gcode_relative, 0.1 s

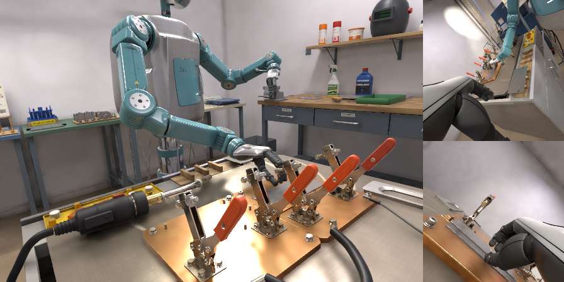R 548 -327 827, 53 -30 -79, 69 -39 61, 16, tips 16 46 123, 21 78 125, 4 77 125. L 424 285 1007, 4 -17 -98, -24 96 -18, 96, tips 15 12 123, 21 -106 124, 4 -106 125. Base. Camera 670 -1003 1119, -40 88 -24, 92 40 -6

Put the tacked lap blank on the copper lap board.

T1 G91 G1 X-2.3 Y-14.4 Z3.2 A0.6 B1.2 C0.0 S16.1
